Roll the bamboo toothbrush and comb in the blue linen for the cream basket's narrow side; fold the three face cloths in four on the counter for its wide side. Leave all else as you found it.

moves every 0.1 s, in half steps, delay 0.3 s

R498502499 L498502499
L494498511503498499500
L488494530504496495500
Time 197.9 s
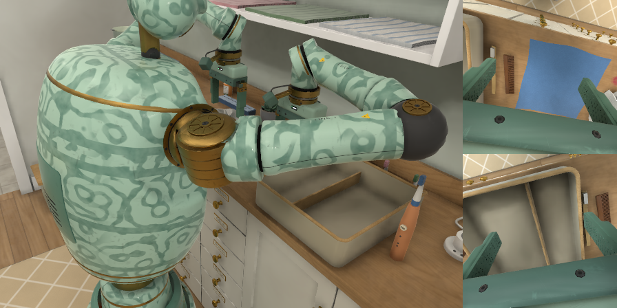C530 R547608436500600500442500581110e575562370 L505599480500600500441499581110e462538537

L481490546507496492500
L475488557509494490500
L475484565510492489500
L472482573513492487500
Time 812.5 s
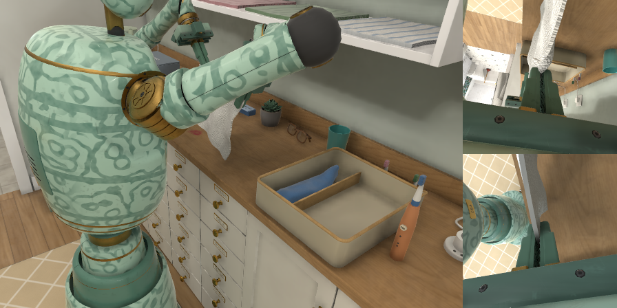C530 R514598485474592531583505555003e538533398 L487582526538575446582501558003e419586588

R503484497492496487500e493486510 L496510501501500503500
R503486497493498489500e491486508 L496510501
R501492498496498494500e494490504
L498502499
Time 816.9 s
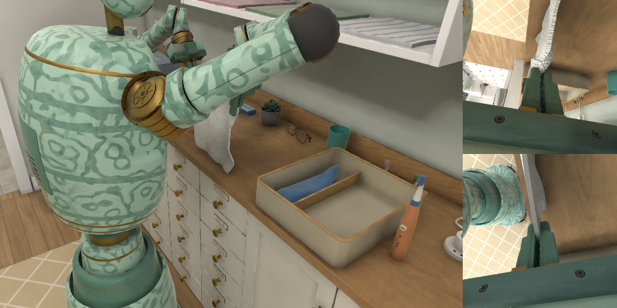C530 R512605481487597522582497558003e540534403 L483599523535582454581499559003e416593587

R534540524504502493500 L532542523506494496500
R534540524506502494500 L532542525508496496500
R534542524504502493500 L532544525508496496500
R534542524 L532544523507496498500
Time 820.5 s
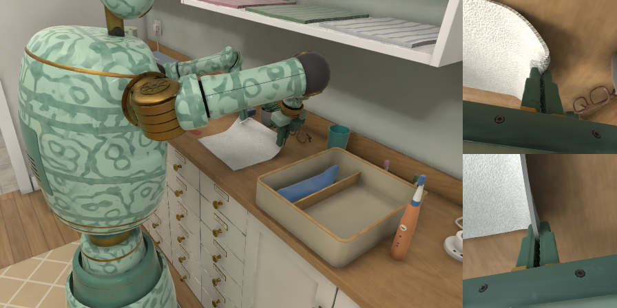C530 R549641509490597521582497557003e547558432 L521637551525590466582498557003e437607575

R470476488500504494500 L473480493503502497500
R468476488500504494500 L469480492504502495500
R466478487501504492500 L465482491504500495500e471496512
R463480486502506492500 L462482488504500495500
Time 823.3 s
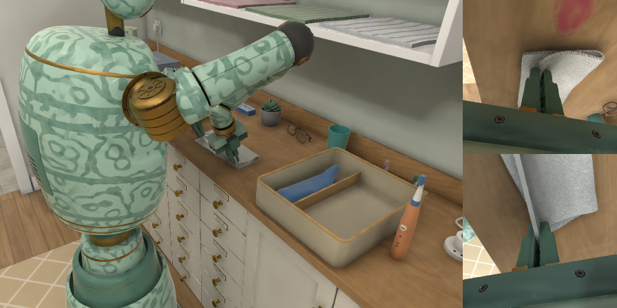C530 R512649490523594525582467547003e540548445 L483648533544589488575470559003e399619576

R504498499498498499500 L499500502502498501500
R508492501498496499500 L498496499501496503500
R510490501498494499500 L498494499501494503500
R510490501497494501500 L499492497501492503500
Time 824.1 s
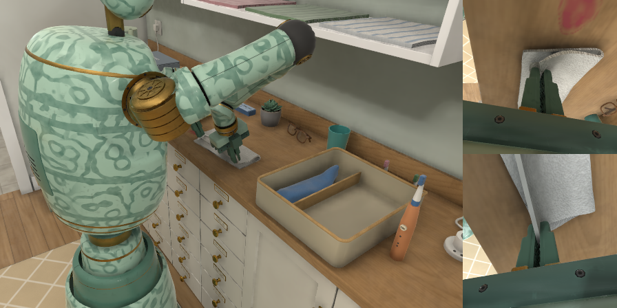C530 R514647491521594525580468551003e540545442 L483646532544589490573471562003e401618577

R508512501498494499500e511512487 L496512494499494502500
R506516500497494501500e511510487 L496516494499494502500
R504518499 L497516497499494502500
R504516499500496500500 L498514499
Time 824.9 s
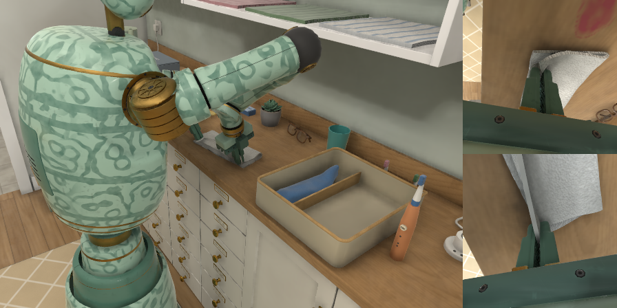C530 R516650492517595526575470559003e543549439 L482649530543590492568473568003e402620575

hold
R501502498500500500518 L497500501500498500513
R499500497500500500535 L497496501500498500533
R496494494 L496494501
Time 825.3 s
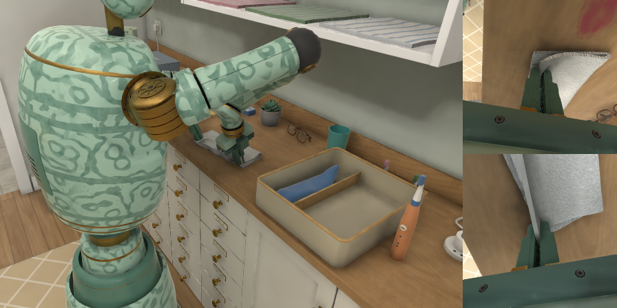C530 R516650492517595525575471559003e543549440 L482649530543590492568473568003e402620575

R492490493500500500505 L494490500501500503503
R492484493501500503500 L494486500500500506500
R494478492502500507503 L492482504499500510504
R497472489501500509500e506484456 L492478506500500513500
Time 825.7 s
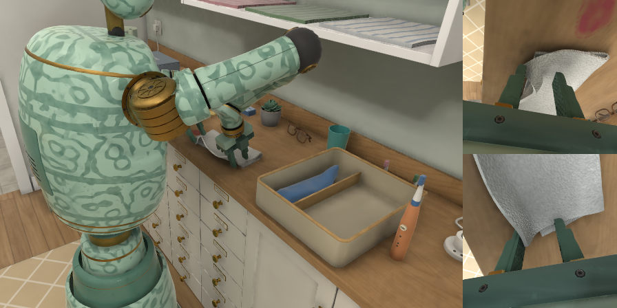C530 R516649492517595525575471559042e542548439 L481647530543590493568473568039e402619576

R500468487504500508500e513490441 L489474507500500513503
R502468486503498509500e509490440 L489472509499498515500
R504468487503498511500 L491474510499498515500
R506470487502498513500e506496437 L492476512499494516500
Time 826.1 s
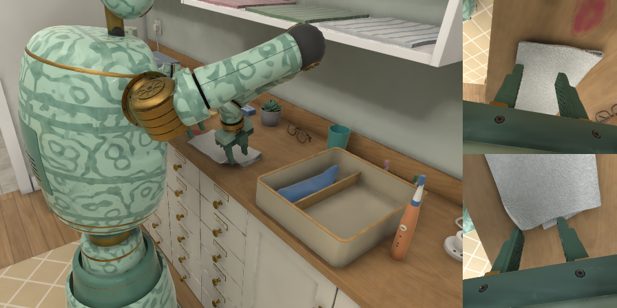C530 R515643490513596527576473559045e544546430 L479642531536593493570478568046e407614580

R511474487502498513500e506504435 L496478513499490516500
R513478487502498513500e502502442 L499480515499490516500
R512478489502498513500e501502446 L499480515499492515500
R511482491501498511500e500500456 L501484515500494513500
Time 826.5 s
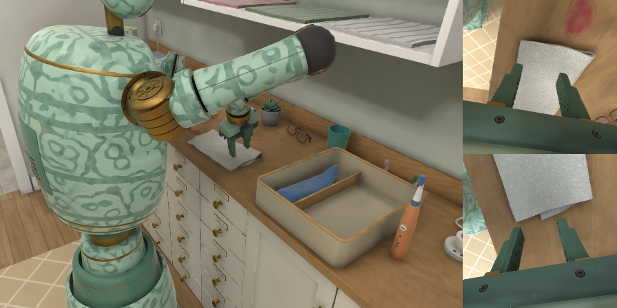C530 R516636487505596529578478559045e546545420 L477637534527596493570485570046e411607582

R511486491501498509500e497496463 L502486513501494511500
R511490491501498509500e495496469 L503490511501494511500
R510490495502498507500 L503492509499494508500
R505494497 L500496506
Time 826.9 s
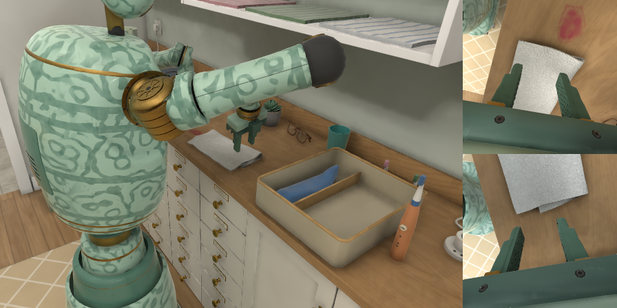C530 R519631485496595530578484560045e546547409 L477632537517598494566493575046e415600585

hold
hold
L500502500
hold
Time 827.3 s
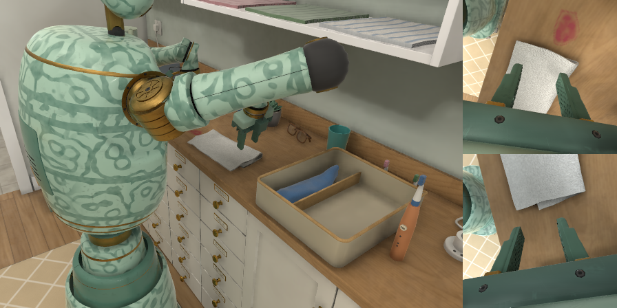C530 R521629484491595531578487561045e546547404 L478630539512599495563497577046e418596586

hold
R492508504497500497500 L498508493504504501497
R485516508492500493497 L494516486506506500500
R478520510488500492500 L493520483509508499496
R475522511486500491497 L492522480511510499493
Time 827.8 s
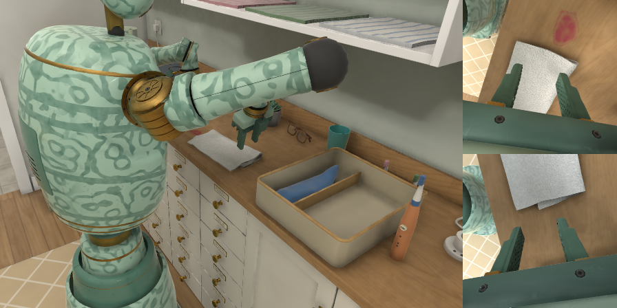C530 R521629484491595531578487561045e546547406 L478630539512599495564496577045e418596586

R475528513485500489500 L492526479513510498495e522512490
R475534513483500488496 L492532479513512498492
R477536513482500486500 L494536481515514499500
R477538512482500486500 L495536482515514499500
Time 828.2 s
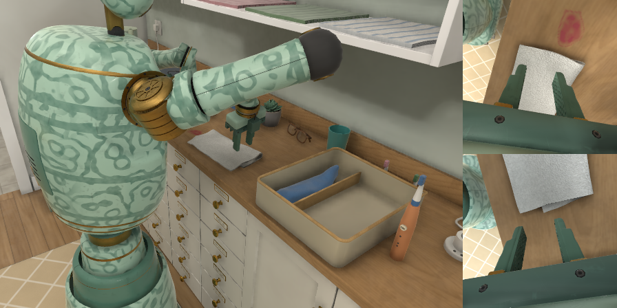C530 R516633486497598522577488562039e545544420 L476634535512599502569490572034e422599584

R480540510489500490500 L499538485509508499500
R482540509495500496500 L500538487504504499500
R489538509 L499536489
R491536508 L501532492
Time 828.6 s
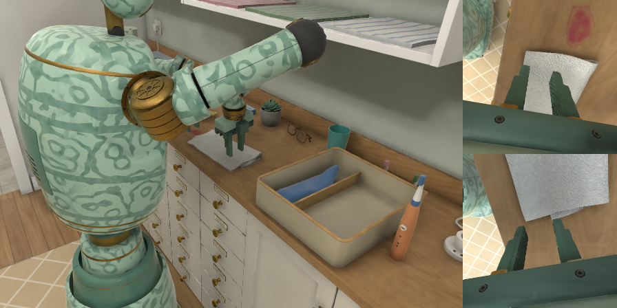C530 R512640489506599509576489564035e542544435 L475640531514599510574483565028e425603581

R492532506 L501526496
R492526504 L501522498e494518494
R496514501 L499514497
hold
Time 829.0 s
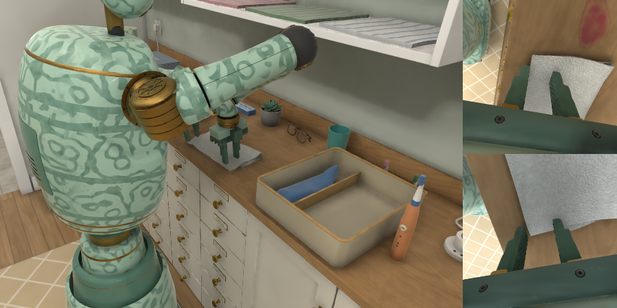C530 R509649491508599507576489564035e541551444 L476648529514598512576482563028e425609578

R500502500
hold
R498504499498500499500 L500504500
R498506499 L500506500
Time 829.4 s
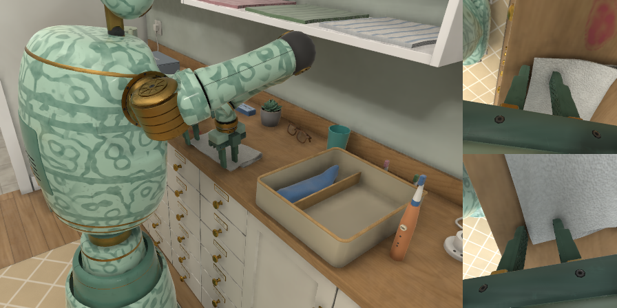C530 R508651491508599507576489564035e541552445 L476650528514598512576481563028e424612577

R500508500 L500510500
R500510500 L500512500
R500512500500500500497 L500512500
R500512500 L500512500
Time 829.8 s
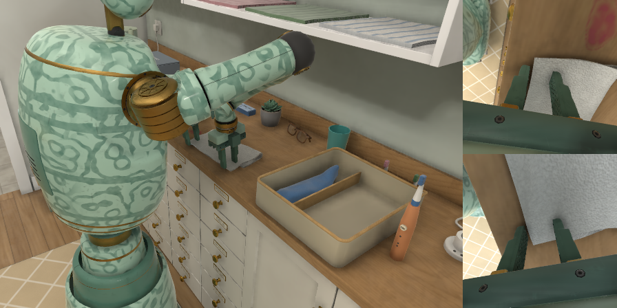C530 R508652491508599506576490564035e541552446 L476651529514598512576482563028e424612577

R500502500 L500502500
R500500500
hold
hold
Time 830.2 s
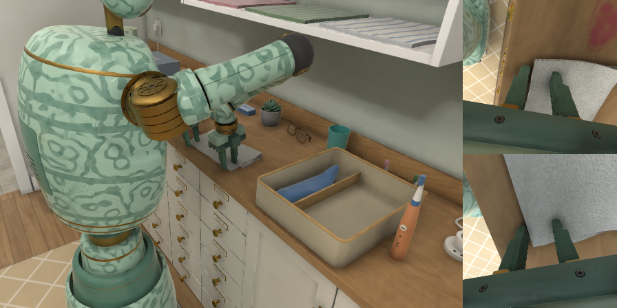C530 R508653491508599506576489564032e541553446 L476652528514598512576481563028e423613577

R499504497500500500503
hold
R500502500500500500497
R500504500 L498506499
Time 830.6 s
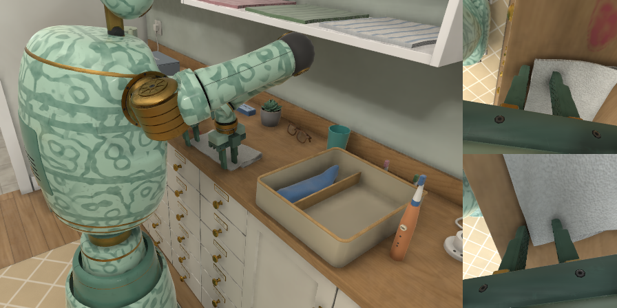C530 R508652491508599506576490564032e541553446 L476652528514598512576481563028e424613577

R500506500
R500506500 L500506500
R500506500
hold
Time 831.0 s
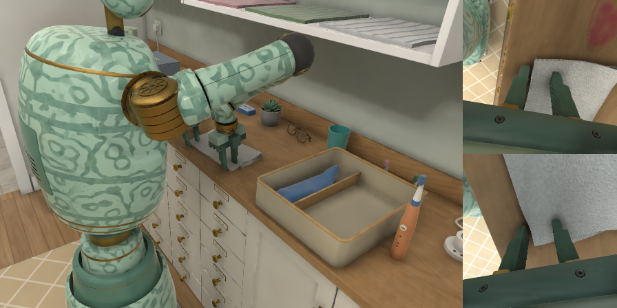C530 R508653491508599506576490564032e541553446 L476652528514598512575481563028e423613577

R500506500500500500503
hold
R499506497
hold
